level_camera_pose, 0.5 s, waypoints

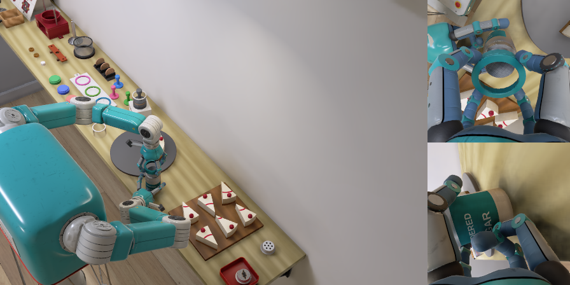R -153 1607 1253, 29 47 83, -78 62 -8, 31, tips 0 -63 123, -14 0 92, 0 -19 72, -74 0 123. L -146 1478 1275, 0 100 1, -54 0 84, 60, tips 0 36 123, 36 0 123, 0 -37 123, -37 0 123. Camera 1626, 5 72 69, 100 -6 0
R462902563529547583422562492031t500500500i500500500m500500500r500500500 L463870569500600501446500584060t500500500i500500500m500500500r500500500

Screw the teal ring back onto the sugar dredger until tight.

R462902564529547583422562492020t500517500i496500488m500502507r506500501 L463870569500600501446500584045t500482495i468493487m500532487r532493487
